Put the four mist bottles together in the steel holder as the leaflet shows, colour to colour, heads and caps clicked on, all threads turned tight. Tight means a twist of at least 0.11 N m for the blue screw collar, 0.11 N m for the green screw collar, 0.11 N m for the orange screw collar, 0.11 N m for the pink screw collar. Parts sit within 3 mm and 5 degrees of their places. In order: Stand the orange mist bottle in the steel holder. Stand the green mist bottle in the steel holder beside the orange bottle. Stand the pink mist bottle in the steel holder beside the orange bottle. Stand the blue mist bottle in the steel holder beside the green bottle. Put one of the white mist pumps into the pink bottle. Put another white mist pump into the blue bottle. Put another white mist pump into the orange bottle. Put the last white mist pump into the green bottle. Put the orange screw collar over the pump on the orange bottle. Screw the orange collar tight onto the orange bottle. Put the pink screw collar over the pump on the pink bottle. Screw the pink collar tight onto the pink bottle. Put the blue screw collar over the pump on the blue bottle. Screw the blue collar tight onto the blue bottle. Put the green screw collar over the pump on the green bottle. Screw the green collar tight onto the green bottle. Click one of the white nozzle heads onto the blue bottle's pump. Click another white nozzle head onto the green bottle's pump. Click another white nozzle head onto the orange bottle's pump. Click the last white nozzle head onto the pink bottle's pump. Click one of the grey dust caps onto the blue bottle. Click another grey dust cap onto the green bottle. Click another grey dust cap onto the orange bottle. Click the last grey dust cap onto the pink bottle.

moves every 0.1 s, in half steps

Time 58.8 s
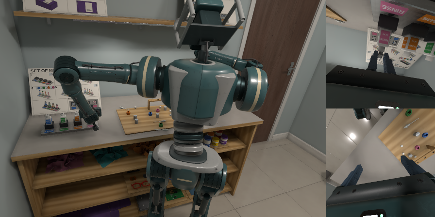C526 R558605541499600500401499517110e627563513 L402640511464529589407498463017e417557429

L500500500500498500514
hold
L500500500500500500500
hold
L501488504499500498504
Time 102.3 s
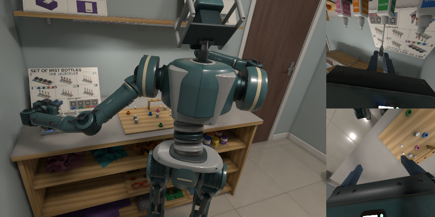C526 R558605541499600500401499517110e627563513 L368624496513510599402488514016e434609424

L501506502
L500504500
hold
hold
hold
L501512502
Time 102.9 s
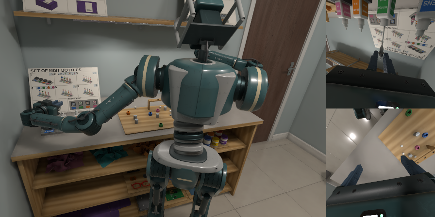C526 R558605541499600500401499516110e627563513 L368625496513510599402488514016e433610424

L500528500
L499542498
L499546496e497508513
L499544498e495506514
L500538500
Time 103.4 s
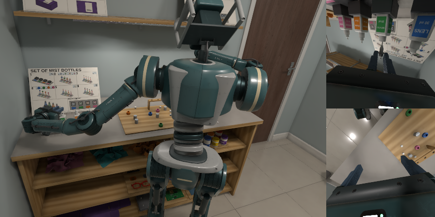C526 R558605541499600500401499516110e627563513 L368635496513510599402488514016e433612428

L500528500
L500522500
L499520498
L498508501
L500504500
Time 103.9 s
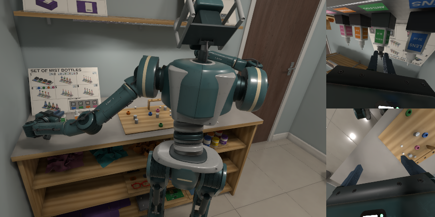C526 R558605541499600500401499516110e627563513 L368640496513510599402488514016e432613430

hold
hold
hold
L500500500500500500515
hold
hold
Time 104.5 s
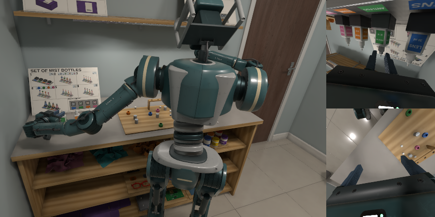C526 R558605541499600500401499516110e627563513 L368640496513510599402488514027e432613431

hold
L500488500500500500512
L500472500
L502458499
L502452499
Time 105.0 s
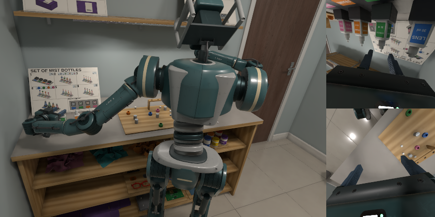C526 R558605541499600500401499516110e627563513 L368635496513510599402488514043e433612428

L500452500
L500460500
L500472500
L500486500
hold
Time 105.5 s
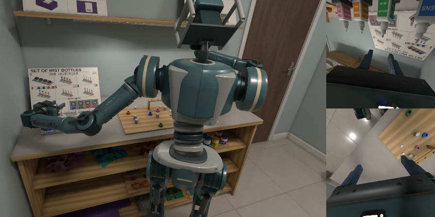C526 R558605541499600500401499516110e627563513 L368626496513510599402488514043e434610424

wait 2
L501500502
L503496512496504501500
L507488527490510503500
L517480547485516506500
L526474566477522508500
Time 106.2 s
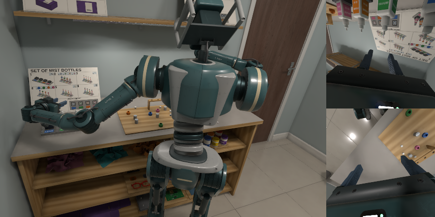C526 R558605541499600500401499516110e627563513 L370624502519516597403487521043e431608426

L536472582470528512500
L548474595465532516500
L562480603460534519500
L578488606455536524500
L591498602452536529500
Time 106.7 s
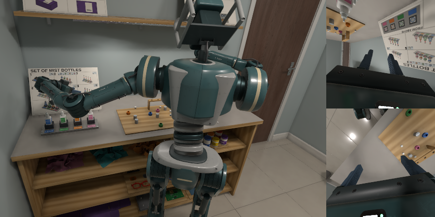C526 R558605541499600500401499516110e627563513 L384618527540551577416486553043e419593435

L604510597451538534500e461434572
L611522584454538537500
L616532573456536538500
L621544559459536540500
L623552544463536541500
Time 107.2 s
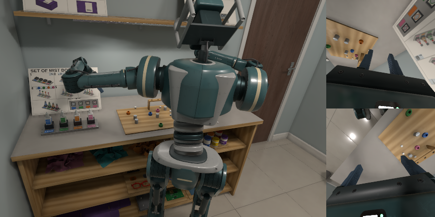C526 R558605541499600500401499516110e627563513 L413625548535588533444491582043e410575457

L619554527471536541500
L613554514477534537500
L604554502482532532500
L594552494484530527500
L582546489489528521500
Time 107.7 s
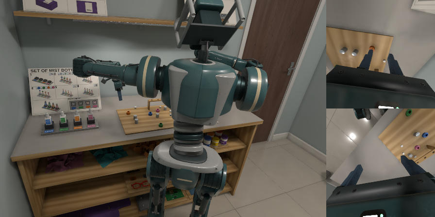C526 R558605541499600500401499516110e627563513 L442639552510599505473497596043e413567480

L567536486492522517500
L552528486495518512500
L534518489496512507500
L519510493
L505504497500502500500
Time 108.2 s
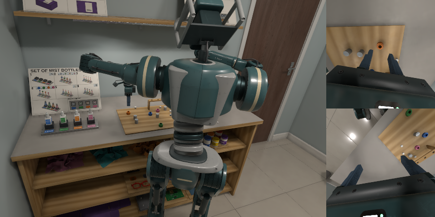C526 R558605541499600500401499516110e627563513 L454645550500600500487500599043e416566489

hold
hold
hold
L500516500
L500530500
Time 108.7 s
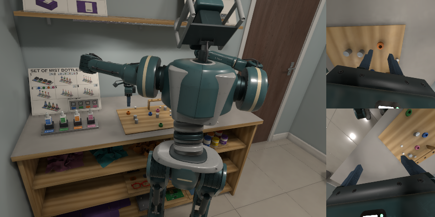C526 R558605541499600500401499516110e627563513 L454647549500600500488500599043e416566489

L500534500
L501526502
Re498500501 L500518500e504496509
L500510500
hold
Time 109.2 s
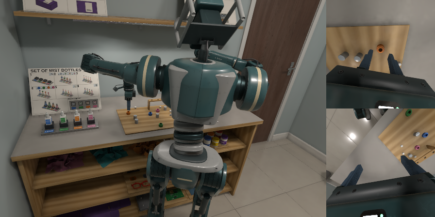C526 R558605541499600500401499517110e627563513 L454653549500600500488500599043e417566492

hold
hold
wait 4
L498514501
L496530499
L497540497e506516509
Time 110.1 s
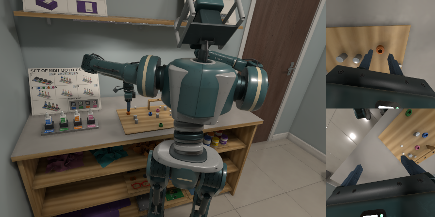C526 R558605541499600500401499517110e627563513 L453656549500600500488500599043e418566493

L498538499500500500494
L499530498
L500522500
L500512500
L500504500
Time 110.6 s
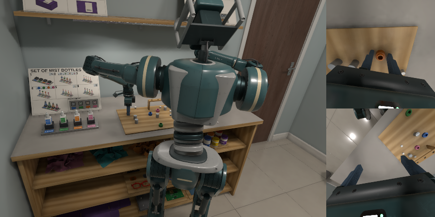C526 R558605541499600500401499517110e627563513 L453663549500600500488500599037e419569495

hold
L500500500500500500463
hold
hold
hold
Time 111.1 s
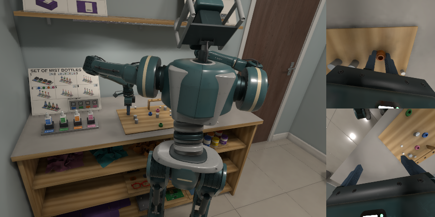C526 R558605541499600500401499516110e627563513 L453663549500600500488500599024e419569495

hold
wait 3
L492474494
L480450489500494500500
L471450483500468500500
L465464478498440501500
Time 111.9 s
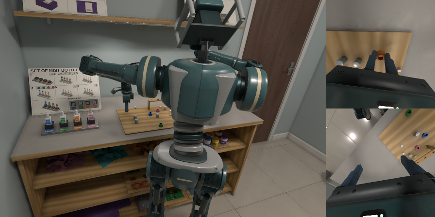C526 R558605541499600500401499516110e627563513 L450656547500600500478500598024e416568488

L463474477498426501500
L460476475498424501500
L460476475500424500500
L460478473500424500500
L458480474500426500500
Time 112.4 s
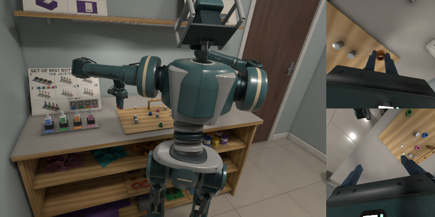C526 R558605541499600500401499516110e627563513 L440649540500600500421500562024e412568475

L458480474498424501500
L460478475498424501500e496508453
L460478475498424501500e496512453
L460478475500426500500
L458480474500424500500
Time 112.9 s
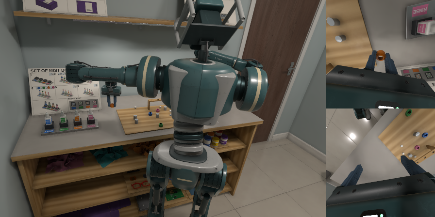C526 R558605541499600500401499517110e627563513 L429643533500600500400500497024e410570462

L458480474498424501500
L458478474498424501500
L458478476500426500500
L458478476500424500500e503512464
L460478475500424500500e504514468
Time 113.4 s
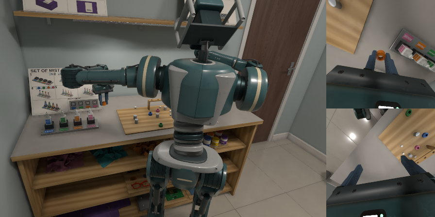C526 R558605541499600500401499516110e627563513 L418638526501600500425501434024e410572452

L460480473498424501500e504514470
L458480474498424501500
L458478474501424502500
L460478475501424502500
L458478474500424500500
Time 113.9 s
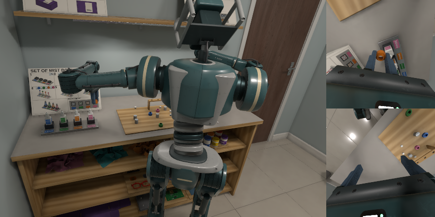C526 R558605541499600500401499517110e627563513 L407632519500600500485500401024e412574444

L458480474500424500500e505508480
L460480475500424500500e506512482
L458478476500424500500e505512486
L458478474500424500500
L457480472498424501500
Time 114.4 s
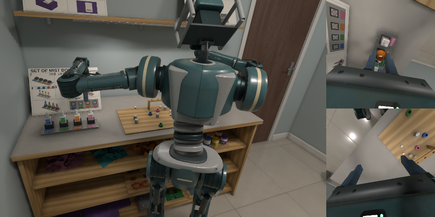C526 R558605541499600500401499516110e627563513 L396626512500600500552500415024e413576439

L458482474498424501500
L458488474500424500500e503502489
L458498474500426500500e505512488
L465518478500426500500
L476536486500432500500
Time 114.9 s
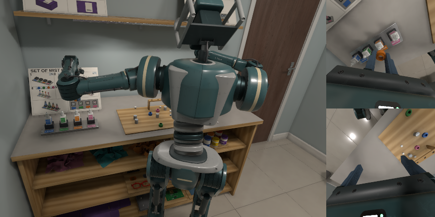C526 R558605541499600500401499516110e627563513 L386625505501600500594499467024e414577436

L488544493501456502500
L497540497
L500528500500498500500
L500514500
L501506502
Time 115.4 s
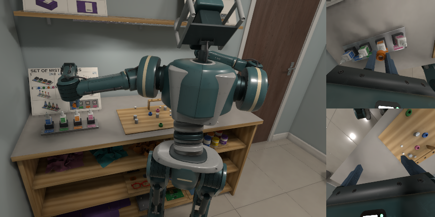C526 R558605541499600500401499516110e627563513 L384634504500600500599500486024e415578435

hold
hold
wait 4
L502504499
L503510497
L503520497498500501500
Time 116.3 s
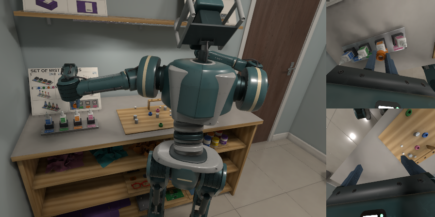C526 R558605541499600500401499517110e627563513 L385635504500600500599500486024e415578435

L501526498
L500524500
L500520500
L501516502e502510499
L500516500
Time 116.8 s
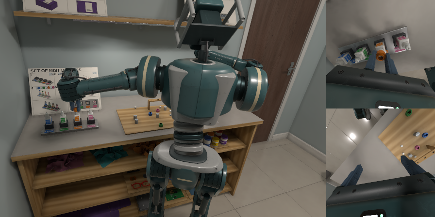C526 R558605541499600500401499516110e627563513 L385641504500600499599500486024e415579436

L500514500
L500512500500508500500
L500510500500544500500
L500510500500584500500
L499510498500606500500e499496498
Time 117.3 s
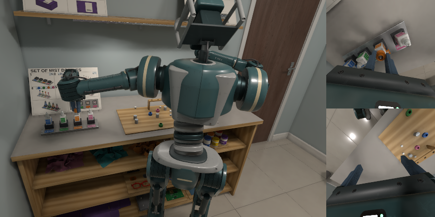C526 R558605541499600500401499517110e627563513 L385642504499600500590500457024e414578436

L498510499500610500500e500502500
L498508499499608498500
L499508498499610498500
L499508498500610500500e499492498
L498508499500610500500e499496502
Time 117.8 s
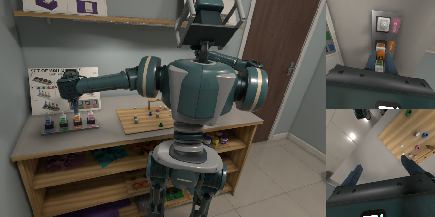C526 R558605541499600500401499516110e627563513 L385642504499600500514500401024e414577436

L498506499500612500500e499496502
L500508500499612498500
L502508499499610498500e499496502
L501506498498610501500e499498502
L499506498498610501500
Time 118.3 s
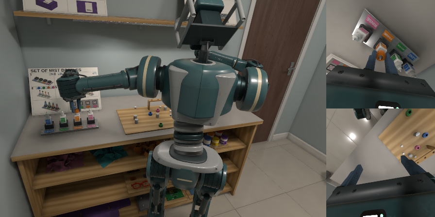C526 R558605541499600500401499516110e627563513 L385642504499600500425500434024e414575436

L500508500498612499500
L499502502500610500500e500496500
L501502502502610499500
L500502500502608499500
L501502502500608500500e500498500
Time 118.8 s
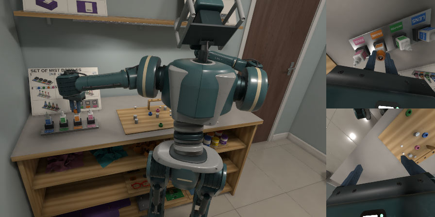C526 R558605541499600500401499516110e627563513 L385643504499600499404500527024e414573436

L501502502500610500500
L501502502501610498500
L500502500501610498500e499498502
L500502500500610500500
L500502500500608500500e500500500
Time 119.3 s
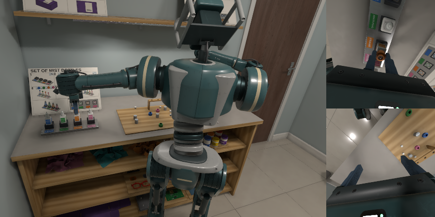C526 R558605541499600500401499516110e627563513 L385643504500600499471500596024e414573436

L500502500500608500500
L500502500500610500500
L500502500500610500500e500500500
L500502500499610498500
L500502500499600498500
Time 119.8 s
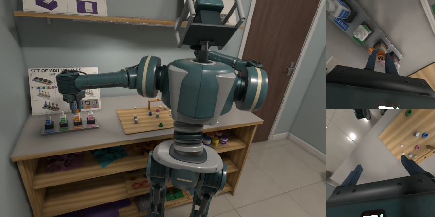C526 R558605541499600500401499517110e627563513 L385643504499600500564501577024e413572436

L500502500500564500500
L500502500500526500500
hold
hold
L500502500500500500510
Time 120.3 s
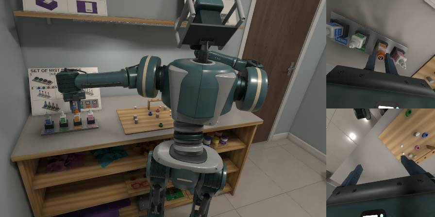C526 R558605541499600500401499516110e627563513 L385643504499600500583501555024e413571436

hold
hold
hold
L500500500500492500500
L500498500500454500500e501508498
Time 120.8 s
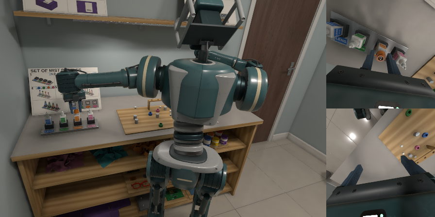C526 R558605541499600500401499516110e627563513 L385643504499600500582501557034e413571436

L500498500500412500500
L500498500500388500500
L500500500500384500500e500502500
L500500500500384500500
L500500500500384500500e501508498
